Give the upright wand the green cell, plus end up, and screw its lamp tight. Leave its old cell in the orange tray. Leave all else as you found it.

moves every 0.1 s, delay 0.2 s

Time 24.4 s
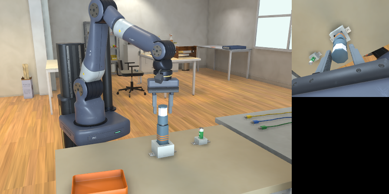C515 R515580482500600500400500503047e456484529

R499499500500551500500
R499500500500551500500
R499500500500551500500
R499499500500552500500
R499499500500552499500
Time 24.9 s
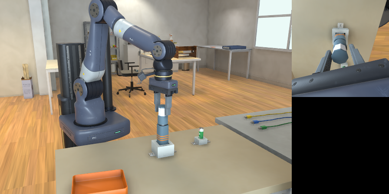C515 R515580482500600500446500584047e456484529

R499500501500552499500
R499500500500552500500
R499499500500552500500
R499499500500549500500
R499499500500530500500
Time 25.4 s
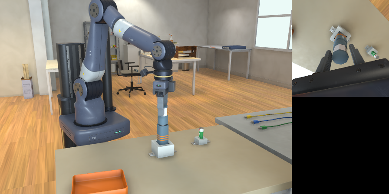C515 R515580482500600500540500592047e456484529

R499500500500510500500
hold
hold
R499499500500500499460
R499499500500500499460
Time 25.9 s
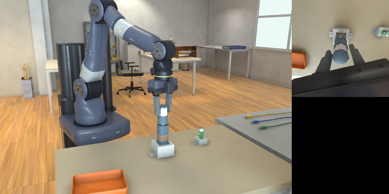C515 R515580482499600501577500564047e456484529

R499499500500500500460
hold
R499499500500497500500
R499499500500479500500
R499499500500460500500
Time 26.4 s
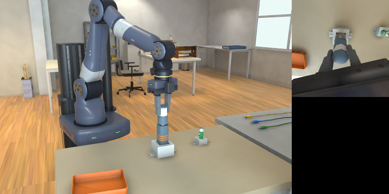C515 R515580482500600501577500564036e456484529

R499499500500452500500
R499499501500451500500
R499499501500451500500
R499499501500450501500
R499499501500451501500
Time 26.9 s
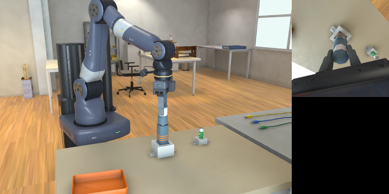C515 R515580482500600500520500598036e456484529

R499499501500450501500
R499499501501450501500
R499499501501450501500
R499499501501451501500
R498499501501451501500
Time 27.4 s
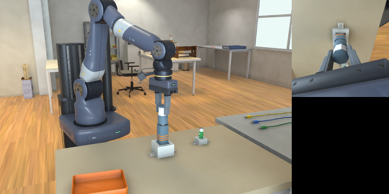C515 R515580482500600500432500574036e456484529

R498498501500450501500
R498498501500451501500
R498498501500450501500
R498498501500454501500
R499495500500471501500
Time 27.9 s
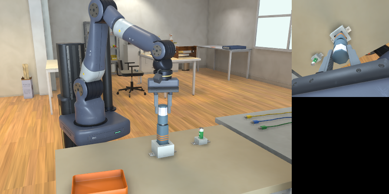C515 R515580482501600500401501489036e456484529

R499491500
R499488500
R499487500
R499487500
R498490500
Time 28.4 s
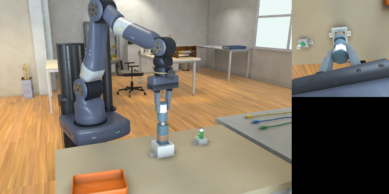C515 R515577482500600499415499448036e455483530

hold
R499498500
hold
hold
R493493493500501500500
R485489484500503500500
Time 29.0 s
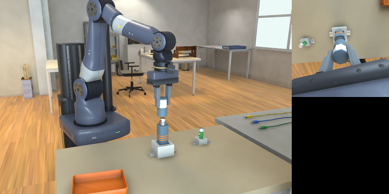C515 R515573482500600499415499448036e454483531

R478503476500504499500
R475523471501505500500
R476535471500506500500
R477539474500507500500
R480539478499507500500
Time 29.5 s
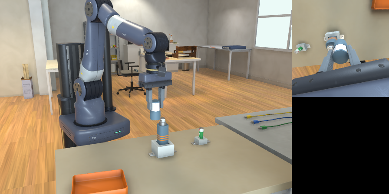C515 R507575472500600500412500453036e452483527

R483537481499506500500
R486534485499504500500
R488532488500504500500
R491530491500503500500
R494526494500503500500
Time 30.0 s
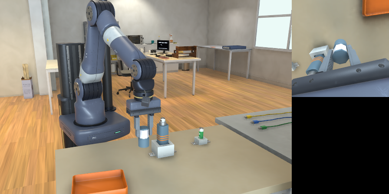C515 R497596461500600500407500463036e455488516

R497522497
R498518499
R499513500
R499509500
R499505501
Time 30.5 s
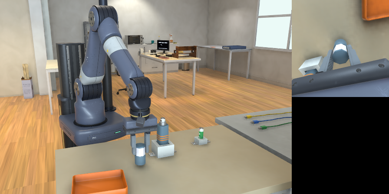C515 R494610458500600501405500467036e459493508

hold
hold
R499502501500501500511
hold
hold
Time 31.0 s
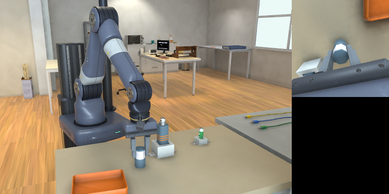C515 R494612457500600500405500467036e460494507

hold
R500491500
R500478500
R500465501497498499500
R502457502493494496500
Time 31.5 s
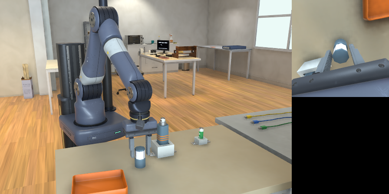C515 R494610457500600500405500468047e459494507

R506456505490492494500
R510460510489491493500
R513467514488490493500
R516472516488490493500
R519478520488490493500
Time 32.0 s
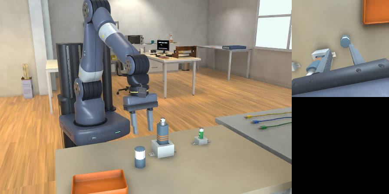C515 R498588460510598485410502456047e450484523

R521483523488490493500
R523487526488491492500
R525491528489491492500
R522496526491492494500
R518502521493494496500
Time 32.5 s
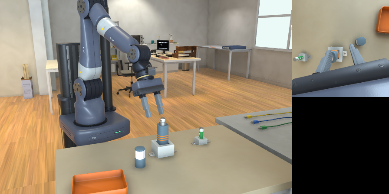C515 R509579473527590466420501440047e442479539

R512504514495496497500
R505503506
hold
R499499500
R499499500
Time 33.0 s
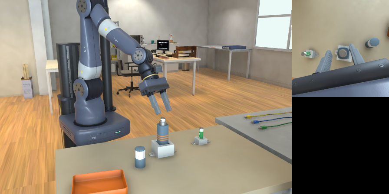C515 R517579480535585460425499434047e440479542

hold
hold
R500500499
hold
R499500499
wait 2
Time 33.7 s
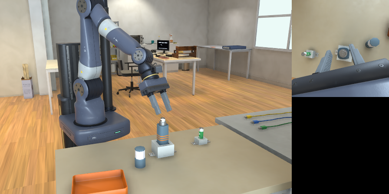C515 R517579480535585460425499434047e441479542

R499509500
R499517501
R499517501
R499513501
R499506500500500499500
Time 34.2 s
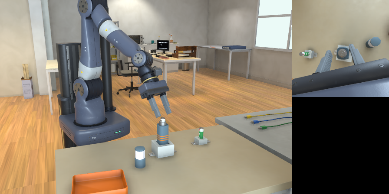C515 R516583480535585460425499434047e443479541

R499502500
hold
hold
R499500500500500500460
R499500500500500500460
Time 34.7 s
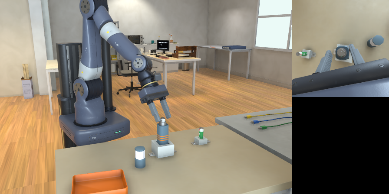C515 R516587480535584460425500434047e444480539

R499500500500500500460
hold
hold
hold
R500492500
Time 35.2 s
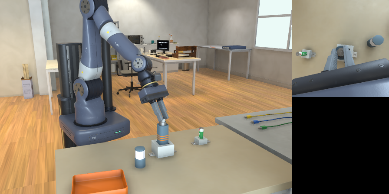C515 R516587481535584460425500434018e444480539

R500479500
R497467497500501500500
R493459493500502500500
R484468482500504500500
R471487467499507501500
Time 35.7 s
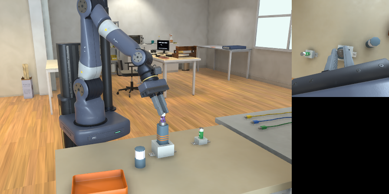C515 R516579480535585460425500434017e440479543

R465505459500509500500
R463512457500511500500
R463515458500512500500
R463517458499513501500
R463518458499513501500
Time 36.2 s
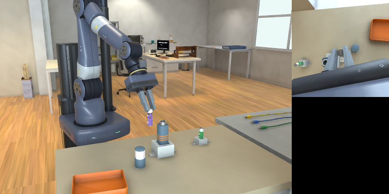C515 R502573464530585456417501445017e436479543

R464518459499513500500
R464519459500513500500
R464520460500513500500
R466522461499512500500
R468522464499510500500
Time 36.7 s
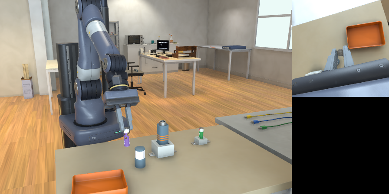C515 R482583441518585450406500466017e441481529

R474520470499508500500
R480519478500506500500
R488514487
R494506495
hold
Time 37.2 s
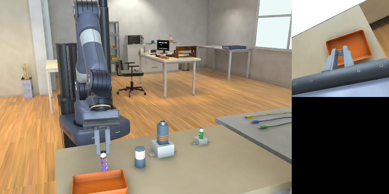C515 R467594424510585448402501482017e442486513

R500499501
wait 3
R500499501
hold
R500499501
hold
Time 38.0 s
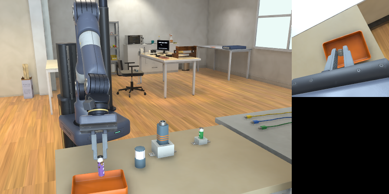C515 R466596423509585448401500483017e442487511

hold
R500510501
R501520501
R501522501
R500517501
R499513501
R500509501
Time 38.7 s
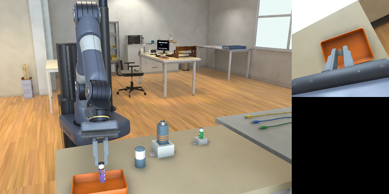C515 R466603423509585448401500483017e444489507

R500505501
hold
R499502500500501500500
hold
hold
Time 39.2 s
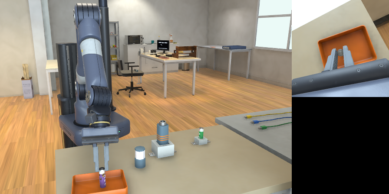C515 R466606423509584447402500483017e445491504

R499503500501500500530
hold
R500502500
hold
hold
